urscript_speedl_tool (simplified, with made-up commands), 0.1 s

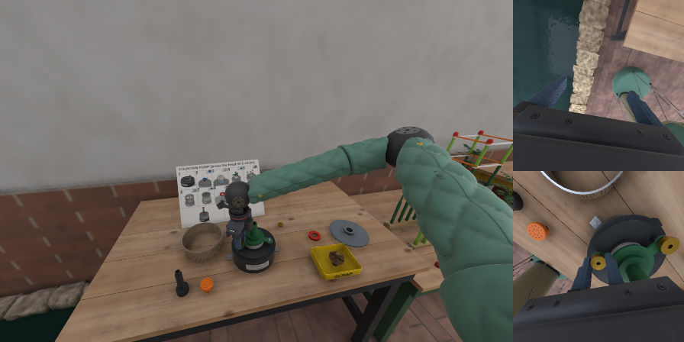R -57 528 482, -1 100 0, 35 0 94, 25. L -631 299 105, 0 100 0, 98 0 21, 110. Base. Camera 641, 0 44 90, 100 0 0

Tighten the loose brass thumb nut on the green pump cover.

right: speedl(in_tool([0.000, 0.000, 0.000, -0.01, 0.00, 2.04]), a=5)
right: rq_move(255)
left: speedl(in_tool([0.000, 0.000, 0.000, 0.00, 0.00, 0.00]), a=5)
left: rq_move(0)
set_base([0.000, 0.000, 0.00])
